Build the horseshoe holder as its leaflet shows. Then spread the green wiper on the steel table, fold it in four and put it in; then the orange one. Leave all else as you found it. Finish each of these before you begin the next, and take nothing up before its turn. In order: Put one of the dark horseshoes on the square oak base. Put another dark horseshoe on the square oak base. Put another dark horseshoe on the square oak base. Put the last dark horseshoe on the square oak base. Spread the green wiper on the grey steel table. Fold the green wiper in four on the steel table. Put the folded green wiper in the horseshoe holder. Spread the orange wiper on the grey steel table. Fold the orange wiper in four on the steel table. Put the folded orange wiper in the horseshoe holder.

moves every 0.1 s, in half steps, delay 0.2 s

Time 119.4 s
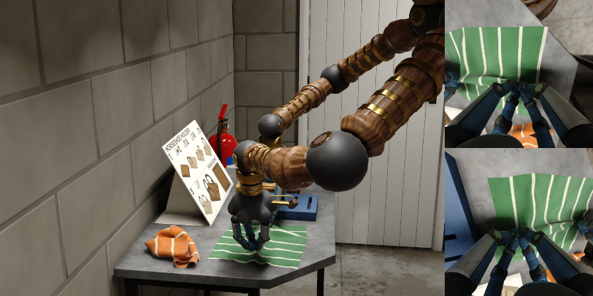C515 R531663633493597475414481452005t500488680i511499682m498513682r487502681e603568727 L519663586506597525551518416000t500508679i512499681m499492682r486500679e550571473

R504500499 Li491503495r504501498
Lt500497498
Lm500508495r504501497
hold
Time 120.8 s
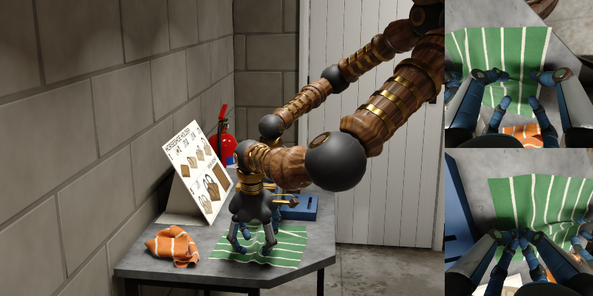C515 R531663633493597475414481452005t500488680i511499682m498513682r487502681e603568727 L519663587506597525551518416067t500544679i544500679m499458679r456501679e549571474

L504498505i499499500m501500500
L504498505r501499500
L504498505t500499500i499500500
L503498503
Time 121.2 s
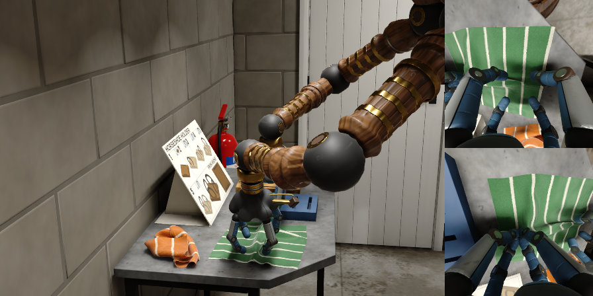C515 R531663633493597475414481452005t500488680i511499682m498513682r487502681e603568727 L519663589506597525551518416071t500545679i546500679m499455679r455500679e549572475

L504498505
L504498505
L504500505
L504500505
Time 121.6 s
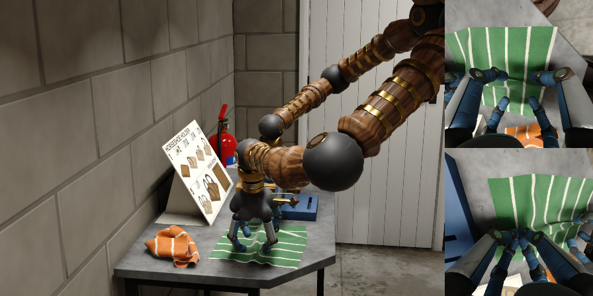C515 R531663633493597475414481452005t500488680i511499682m498513682r487502681e603568727 L520663590506597525551518416070t500544679i545500679m500455679r455500679e549572476

L504500505
L503504503
L503510501
L502516499
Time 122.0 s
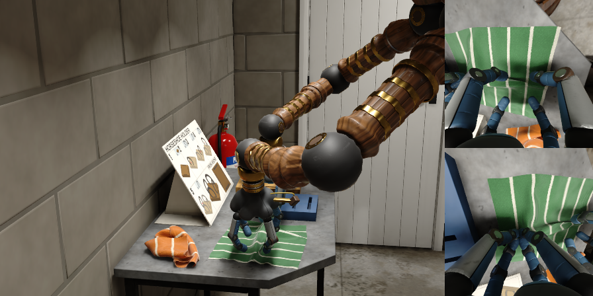C515 R531663633493597475414481452005t500488680i511499682m498513682r487502681e603568727 L520663591506597525551518416070t500544679i545500679m500455679r455500679e548572477

L502520499
L502518499
L502512499
L502506499
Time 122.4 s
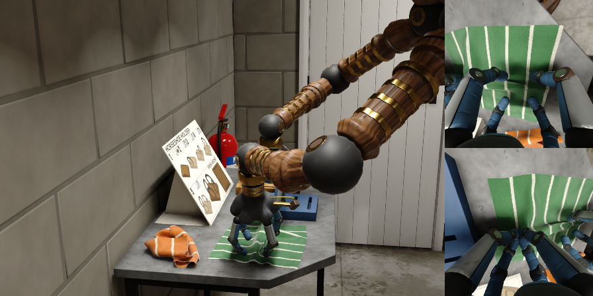C515 R531663633493597475414481452005t500488680i511499682m498513682r487502681e603568727 L520667591506597525551518416070t500544679i545500679m500455679r455500679e549574478

hold
Lt500501501r499501500
Lt500502501
Lt500499501i497500500m500503500r502501500
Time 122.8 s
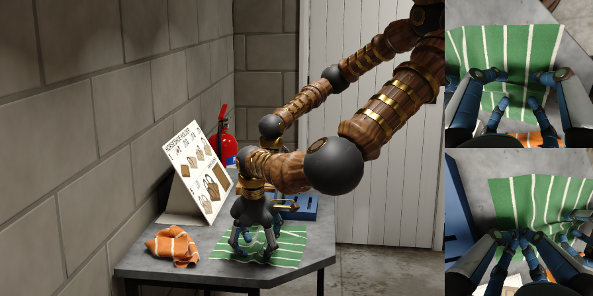C515 R531663633493597475414481452005t500488680i511499682m498513682r487502681e603568727 L520668591506597525551518416069t500544678i545500679m500455679r456499679e549575478

L501504497t500496501i495500500m500505500r505500500
L500506494i495500500
L500506494t500496500i495500500m500505500r504500500
L500504494t500496500i495500500m500505500r504500500
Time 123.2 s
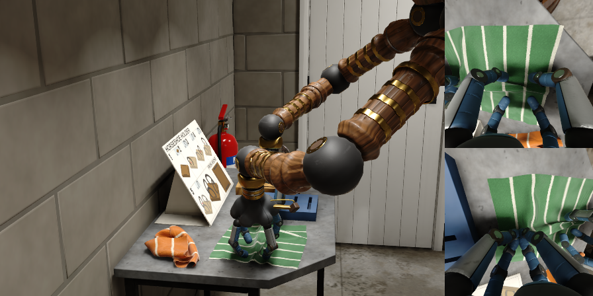C515 R531663633493597475414481452005t500488680i511499682m498513682r487502681e603568727 L520668591507597524551518416063t500540679i542500679m500458679r459500679e549574478

L501504496t500497501i495500500m500505500r504501501
L501504496t500497501i495500500m500505500r504501501
L501504496t500497501i495500500m500505500r504501501
L501504496t500497501i495500500m500505500r504501500
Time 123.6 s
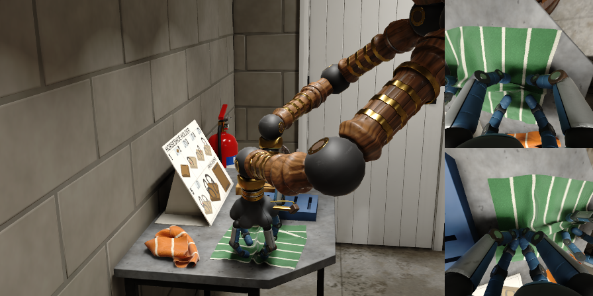C515 R531663633493597475414481452005t500488680i511499682m498513682r487502681e603568727 L520668590506597525551518416051t500534678i536500679m500463679r465499678e550575477

L501504496t500497501i494500500m500505500r505501500
L500504494t500497501i494500500m500505500r504501500
L500504494t500496501i494500500m500505500r504500501
L501504496t500497501i494500500m500505500r504500501e497496499
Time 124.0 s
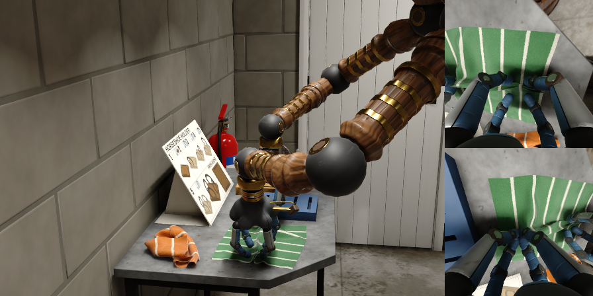C515 R531663633493597475414481452005t500488680i511499682m498513682r487502681e603568727 L520669589506597525551518416039t500528678i530500679m500469679r471500678e550575477

L501504496t500496501i494500500m500505500r504500501
L502504493t500496501i494500500m500505500r505501500
L502504493t500496501i494500500m500505500r505501500
L501504496t500496500i494500499m500506500r505501500
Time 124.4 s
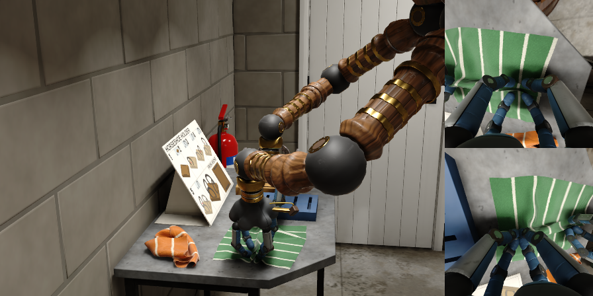C515 R531663633493597475414481452005t500488680i511499682m498513682r487502681e603568727 L519669588506597525551518416027t500521678i523500679m500475679r477499679e550574476

L501504496t500496500i493500499m500506499r505501500
L500504494t500496500i494500499m500506499r504501500
Lt500497501i495500500m500506500r504501501
L501504496t500497501i494500500r504501501
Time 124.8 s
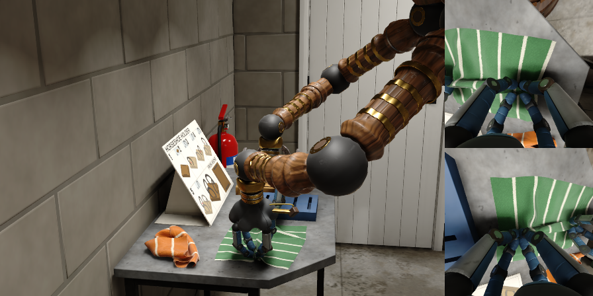C515 R531663633493597475414481452005t500488680i511499682m498513682r487502681e603568727 L519669587506597525551518416014t500514678i516500679m500481679r484499678e550574475

L500504494t500496500i493500499m500506499r505502500
L500506494t500500499i491500499m500508499r500502500
L500506494t500501499i495500497m499509498
Lt500494497i488500493m499511494r509503495
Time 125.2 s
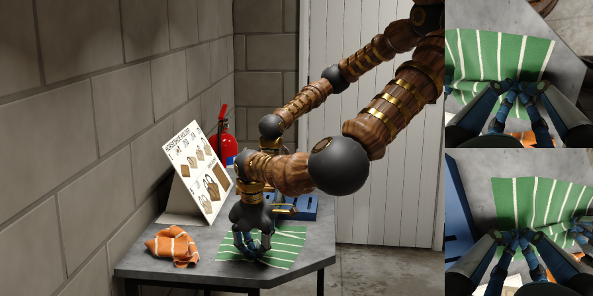C515 R531663633493597475414481452005t500488680i511499682m498513682r487502681e603568727 L519669586506597525551519416010t500512679i515500682m501482681r485497680e551574475

L501506496t500489495i482499489m499517489r515503492
Lt500485493i477499486m500522486r521503489
Lr521503488
hold
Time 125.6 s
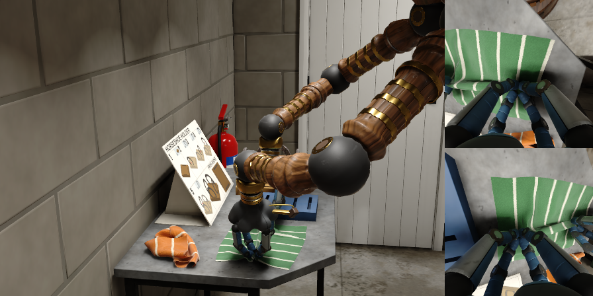C515 R531663633493597475414481452005t500488680i511499682m498513682r487502681e603568727 L519669586506597525551519416009t500512679i513502680m500483681r486497679e551574474

R500498500t500507496i486501493m502487493r511498494 L501504497
R500490500t500508495i485501492m502485492r513498493 L501496497
R502480499502500499500 L501484497
R500468500508500499500 L502470499
R496456499516500497500 L502460499t500491494i485498491m499517490r515504492
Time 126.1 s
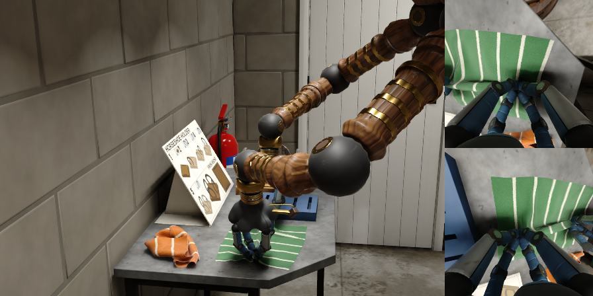C515 R531662633493597475414482452004t500488680i511499682m498513682r487502681e603568727 L519669586506597525551518416008t500511679i512502680m501483681r486496679e551573474

R491450499521500495500 L500454500496500501500t500494496i489498494m499512493r511504495
R489446498525500493500e428450474 L496448501489500504500e467466514
R483444499524500496500e427448472 L493442504479500505500t500492495i488497493m499514492r513503493e446452535
R479446501523498500500t500510495i483501491m502483491r514498492 L492436509471500508500t500490495i486497492m499516491r514503492e437446555
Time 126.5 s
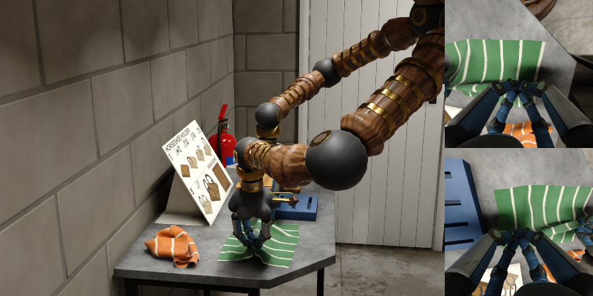C515 R530653634496599487414490450004t500488680i511499682m498512682r487502681e595562725 L518660586505597523551517416009t500512679i511503680m501483681r486497680e549570473

R472448505517498511500t500508496i485501492m502485492r513498493 L487434511474498511500t500489494i484497491m499518490r516503491e443446555
R465450510510498522500 L479436512480498515500t500487493i483497490m499519489r518503490
R461450511507498527500t500509496i484502492 L468438511491498524500i481498489m499521488r520503489
R457452510508498529500 L459440510502496531500t500486492i481498488m499522487r520503488
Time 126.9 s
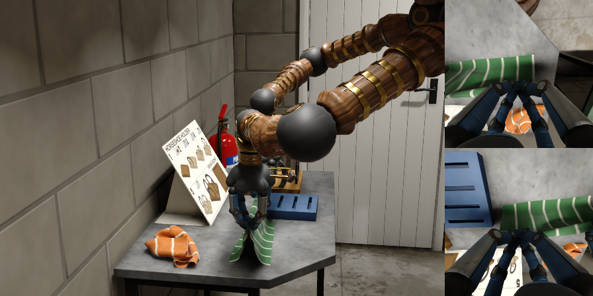C515 R523641635491600502415493448004t500488680i511499682m498512682r487503680e583551721 L515646587498600505551505414009t500512679i510502679m501484680r486497679e538559481

R455458509507498527500t500508496i485501492 L454444507507496532500
R453470510505498528500t500508495i484501492m502484491r514497493 L450448509507498533500
R453482510505498526500t500508496m502485492r513497494e499494503 L447464512507498533500e494484500
R455494511506498523500t500509495i483501491m502483491r515497492e497500499 L445482512507498532500
